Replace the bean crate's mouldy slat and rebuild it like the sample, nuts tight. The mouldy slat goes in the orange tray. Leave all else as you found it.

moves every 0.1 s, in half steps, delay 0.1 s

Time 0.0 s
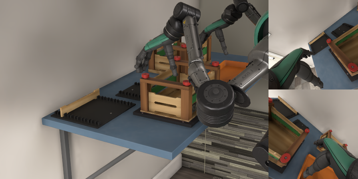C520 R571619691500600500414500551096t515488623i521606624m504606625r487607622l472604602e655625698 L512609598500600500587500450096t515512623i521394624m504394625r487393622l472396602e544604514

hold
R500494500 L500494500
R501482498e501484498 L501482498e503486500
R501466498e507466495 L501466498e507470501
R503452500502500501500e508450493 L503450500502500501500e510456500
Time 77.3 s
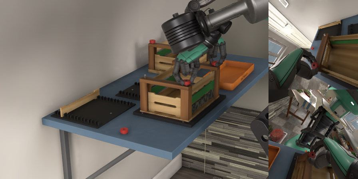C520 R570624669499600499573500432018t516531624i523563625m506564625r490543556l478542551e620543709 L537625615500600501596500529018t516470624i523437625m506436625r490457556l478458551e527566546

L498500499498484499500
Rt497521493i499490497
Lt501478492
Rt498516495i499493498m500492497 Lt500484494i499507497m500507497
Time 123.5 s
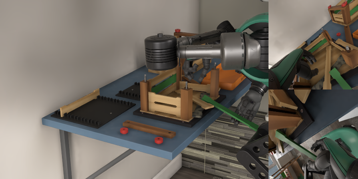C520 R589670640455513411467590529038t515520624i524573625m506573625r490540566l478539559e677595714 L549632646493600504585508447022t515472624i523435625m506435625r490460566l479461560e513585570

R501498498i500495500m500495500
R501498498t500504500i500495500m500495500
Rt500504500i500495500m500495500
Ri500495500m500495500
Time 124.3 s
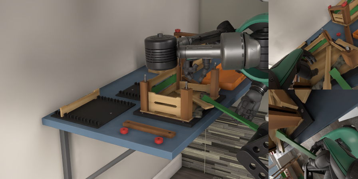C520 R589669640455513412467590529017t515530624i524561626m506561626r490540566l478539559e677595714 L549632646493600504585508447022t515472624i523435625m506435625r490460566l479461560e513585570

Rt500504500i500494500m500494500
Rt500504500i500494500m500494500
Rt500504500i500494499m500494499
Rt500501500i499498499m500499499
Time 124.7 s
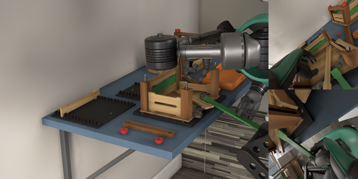C520 R589669640455513412467590529007t515534624i524555626m506555626r490540566l478539559e677595714 L549632646493600504585508447022t515472624i523435625m506435625r490460566l479461560e513585570

Rt501508497i499496498m499497498r500500499l501500499
Rt501515495i498494498m499495497r500500497l501500497
Rt502518494i498492497m499493497
Ri498491496m500493496r500500497
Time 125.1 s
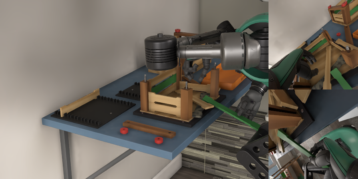C520 R589669640455513412467590529003t515535624i524554626m506553625r490540565l479539558e677595714 L549632646493600504585508447022t515472624i523435625m506435625r490460566l479461560e513585570

Ri498490496m500492496r500500497l501500498
R500498500l501501498 L500496500
R499490502r500500497l500501498 L499480502
R496482502r500501497l500500498 L496460502
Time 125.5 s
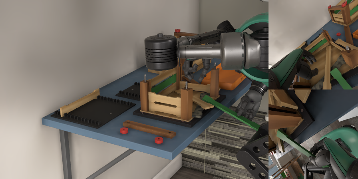C520 R589669640455513412467590529002t515536624i525553626m507553625r490540561l479540555e677595714 L549632646493600504585508447022t515472624i523435625m506435625r490460566l479461560e513585570

R496478502 L492442501e499448494
R497478503r500501498l500501498 L486432499498502499500e500436484
R503476505497496503500 L473432489498506499500e497452459
R508474506496492505500 L459444477498510499500e496476435
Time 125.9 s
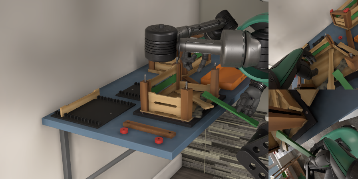C520 R588665640455513412467590529002t515536624i525553626m507553625r490541558l479540553e678592714 L547621646493600504584508447022t515472624i523435625m506435625r490460566l479461560e513577569

R509472508495490506500r500501499l500501499 L446464464497514497500
R511472506495488506500 L439480458497516497500
R514478508497488507500 L438490453497518497500
R518482509495486509500t502517494r500501499l500500499 L441494449497518497500
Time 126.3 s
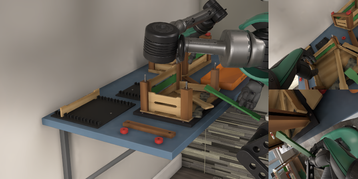C520 R590660642461509408463589525002t515536624i525553626m507553625r490542557l478542552e681587713 L537613639495600503579506439022t515472624i523435625m506435625r490460566l479461560e512575552

R521486509492484509500 L446494446498518496500
R522484510491482511500 L451494440498518496500
R532474518492478514500 L457490435497518497500
R542464531493474518500e533474478 L463490434497518497500
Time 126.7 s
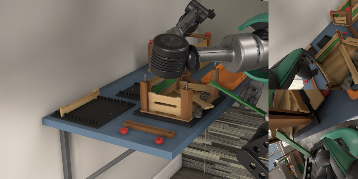C520 R595656644471503404455588516002t515536624i525553626m507553625r490542556l478542551e684583712 L525612628498600502570503429022t515472624i523435625m506435625r490460566l479461560e517578529

R543454552499476520500 L472492442497514497500
R538448571508482519500 L482494452497510497500
R532446582517492514500 L493496474498506499500
R522448587524500512500 L496498492
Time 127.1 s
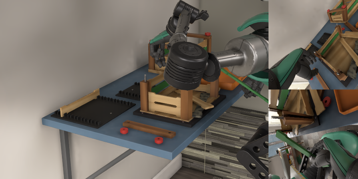C520 R604647654486501401443581508002t515536624i525553626m507553625r490542556l478542551e692575705 L519610616500600500563500422022t515472624i523435625m506435625r490460566l479461560e526579513

R517450591528506510500
R514452591529508508500
R511454591531510507500
R510454590531512507500
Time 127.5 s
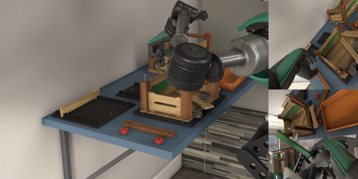C520 R608638671484517403438575523002t515536624i525553626m507553625r490542556l478542551e702566693 L519610615500600500562500421022t515472624i523435625m506435625r490460566l479461560e527579512

R505454589532512508500
R500452590532512508500
R487454582533510506500
R474458577535506505500
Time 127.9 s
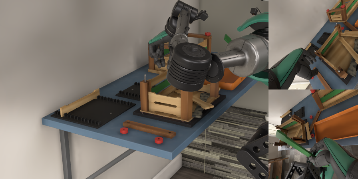C520 R609628692473540412438562547002t515536624i525553626m507553625r490542556l478542551e706562684 L519610615500600500562500421022t515472624i523435625m506435625r490460566l479461560e527579512

R456462564537502505500
R439466553536500503500 L500500500
R420474536536498500500
R408480521534494499500
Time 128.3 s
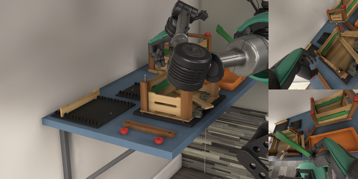C520 R601620707470561426437546563002t515536624i525553626m507553625r490542556l478542551e704561688 L519610615500600500562500421022t515472624i523435625m506435625r490460566l479461560e527579512

R400486506532490498500e441526576
R396490496529488495500e431546583
R395494490527488496500e419568584
R395496490527488496500
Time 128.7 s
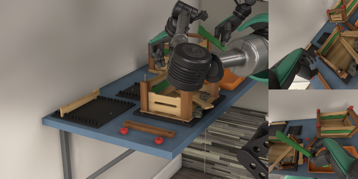C520 R581617710476577441433532568002t515536624i525553626m507553625r490542556l478542551e692566703 L519610615500600500562500421022t515472624i523435625m506435625r490460566l479461560e527579512

R394494489528490497500
R395496487528490497500e369612554
R395494487528488497500e366590536
R395494487528488497500e361564519
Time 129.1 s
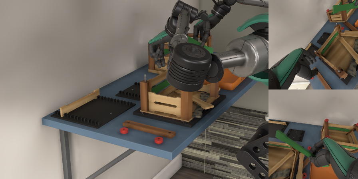C520 R561617709482586453430522567002t515536624i525553626m507553625r490542556l478542551e669589718 L519610615500600500562500421022t515472624i523435625m506435625r490460566l479461560e527579512

R396498486527488496500e364544506
R396498486527488496500e370524495
R396498486528488497500e378510489
R395496487528488497500
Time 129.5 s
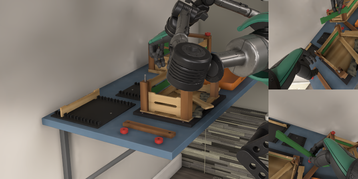C520 R537616708488595470424511564002t515536624i525553626m507553625r490542556l478542551e641599721 L519610615500600500562500421022t515472624i523435625m506435625r490460566l479461560e527579512

R395498487528488497500t503517494r499501500
R396498486528488497500
R398500487528488497500
R399508488528488497500
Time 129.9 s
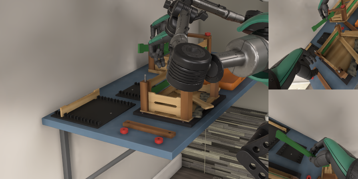C520 R515615706493599488419502559002t516536624i525553626m507553625r490543556l478542551e617598715 L518610615500600500562500421022t515472624i523435625m506435625r490460566l479461560e527579512

R409532488527488499500
R425558491521490499500
R454582496514494501500e476518476
R478598498e497530487
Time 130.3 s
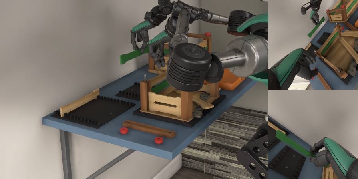C520 R496621704496600504415494552002t516536624i525553626m507553625r489543556l478542551e601596706 L518610615500600500562500421022t515472624i523435625m506435625r490460566l479461560e527579512

R496598499e508536493
R501590498e508536496
R502570501
R502552501
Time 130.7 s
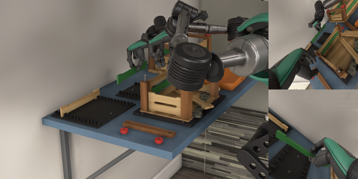C520 R493639704495600507414492551002t516536624i525553626m507553625r489543556l478542551e601603704 L519610615500600500562500421022t515472624i523435625m506435625r490460566l479461560e527579512

R502524501
R501508498
hold
hold
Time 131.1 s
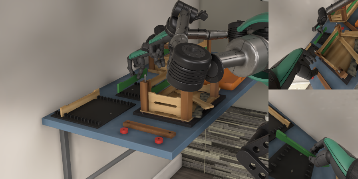C520 R493648704495600507414492551002t516536624i525553626m507553625r489543556l478542551e602606704 L519610615500600500562500421022t515472624i523435625m506435625r490460566l479461560e527579512

R499508504500502497500
R499518507500506497500
R499524507500506497500
R499526507498504499500
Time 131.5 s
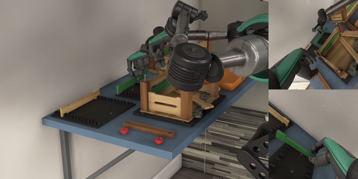C520 R493650705497600507415493553002t516536624i525553626m507553625r489543556l478542551e601606703 L519610615500600500562500421022t515472624i523435625m506435625r490460566l479461560e527579512

R499524504498502499500
R502520501m498493497
R501516498
R500514500
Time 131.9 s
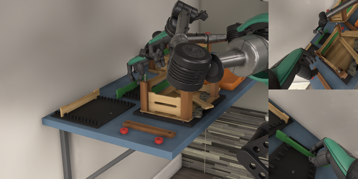C520 R493655706498600507416494554002t516536624i525553626m506553625r489543556l478542551e600608702 L519610615500600500562500421022t515472624i523435625m506435625r490460566l479461560e527579512

R500508500
hold
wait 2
Lt500504501i500494501m500503498
Lt499517503i498481503m499515486
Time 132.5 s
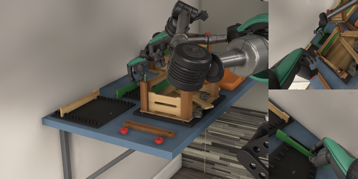C520 R493656706497600507416494554002t515536624i525553626m505553625r489543556l478542551e600608701 L519610615500600500562500421022t515472624i523435625m506435625r490460566l479461560e527579512

Lt500527502i496472501m499523467
Lt500534498i494471498m500518460
Lt501526496i495478496m501507468
Li495487497
